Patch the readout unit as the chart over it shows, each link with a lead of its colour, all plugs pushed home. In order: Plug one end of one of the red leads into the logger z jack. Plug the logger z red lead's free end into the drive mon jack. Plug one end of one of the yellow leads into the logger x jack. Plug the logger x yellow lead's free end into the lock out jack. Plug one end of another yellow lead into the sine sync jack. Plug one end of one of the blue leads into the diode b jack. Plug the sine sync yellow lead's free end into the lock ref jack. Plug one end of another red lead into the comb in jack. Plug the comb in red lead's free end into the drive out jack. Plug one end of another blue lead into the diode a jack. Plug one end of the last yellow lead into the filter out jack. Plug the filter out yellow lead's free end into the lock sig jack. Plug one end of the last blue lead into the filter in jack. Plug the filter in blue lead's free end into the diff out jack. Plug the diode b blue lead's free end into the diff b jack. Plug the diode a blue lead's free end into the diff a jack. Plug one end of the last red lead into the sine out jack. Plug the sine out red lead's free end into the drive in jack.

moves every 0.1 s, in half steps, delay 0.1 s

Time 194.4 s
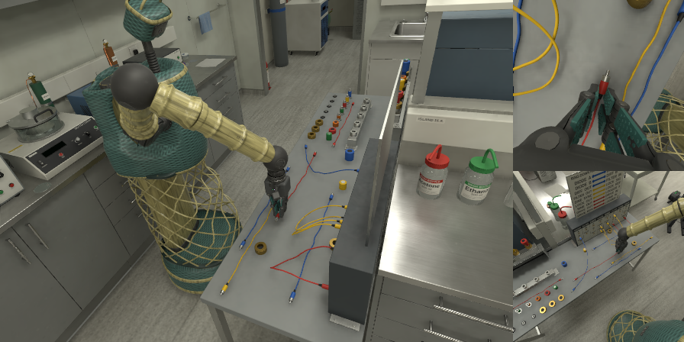C536 R497703466499600497407500537012e415564442

R508406459500466500500e430494473
R511416438500452500500e430514463
R513436416498440501500e439532453
R515452400498430501500e448546449
R517460393498426501500e456552453
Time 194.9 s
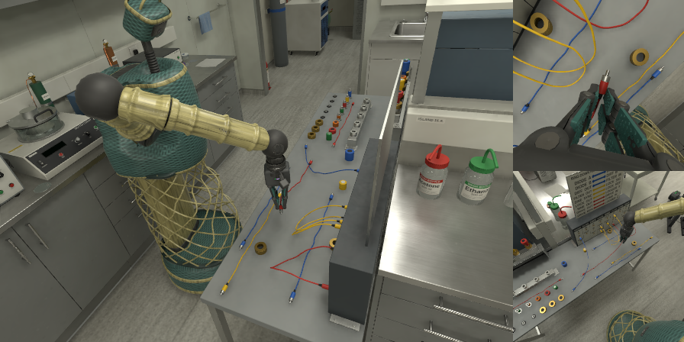C536 R500681451500600497400500496012e396565434

R517464395497426499500e463550459
R518464395497426499500e472548466
R518462397497426499500e482544470
R521468398498428501500e493540477
R526476405497432499500
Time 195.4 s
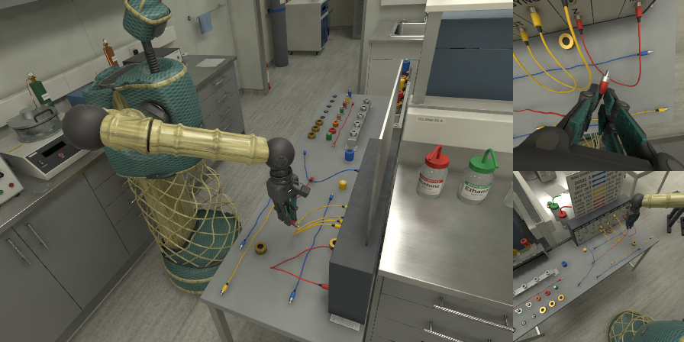C536 R504671422503600498426501433012e386578423

R531488424497446499500
R531500447497462499500
R533512470497478499500
R536518482497488499500
R539518485498494501500e543514505
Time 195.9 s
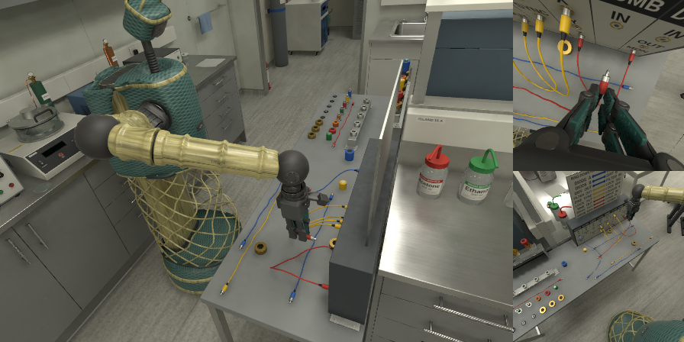C536 R512671405503600499457500410012e392585421

R537514486500496500500e540516504
R522508491
hold
R499496503
hold
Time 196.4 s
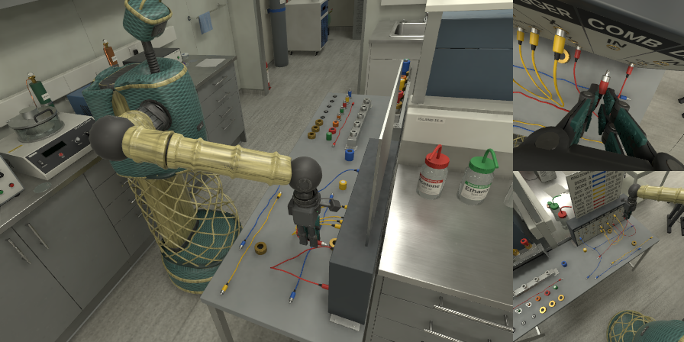C536 R518673403503600499459500409012e400587422

hold
R516498498
R530494495501500502500
R532494494
R528498494
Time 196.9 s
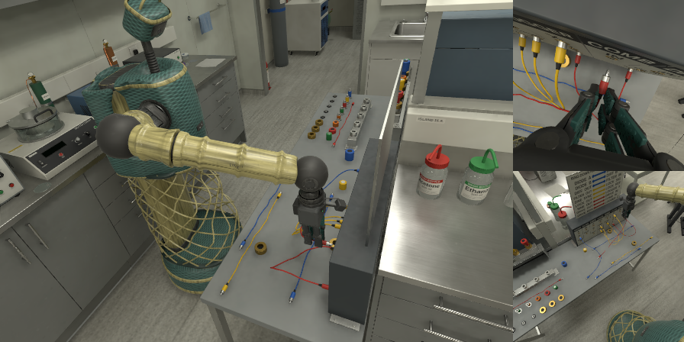C536 R523673402502600499459500409012e404587423

R519498493
R514498492
R515496494
R516496496
R517496494
